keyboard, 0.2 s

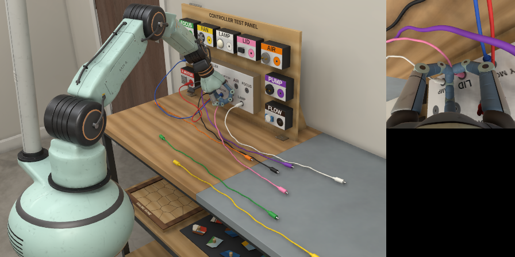R 74 751 1664, 41 91 10, 47 -31 83, 0, tips 0 0 131, 8 6 131, -7 2 131. Base. Camera 828, -3 45 89, 100 7 0

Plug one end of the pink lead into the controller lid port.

> a1 f1 s1 z6 thumb 0 -8 5 index 6 3 7 middle -7 4 7
